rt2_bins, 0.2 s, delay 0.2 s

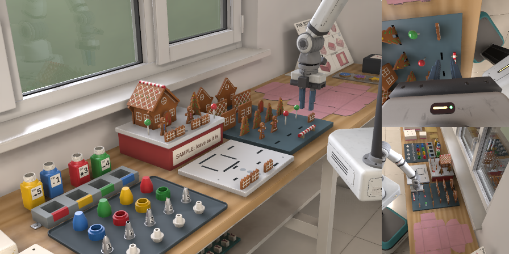R 362 215 100, -1 0 -100, -69 -72 0, 24. Base. Camera -1150 702 639, 93 -5 -36, -7 -100 -4

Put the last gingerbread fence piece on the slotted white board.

0 141 119 119 128 128 128 200 128 128 128
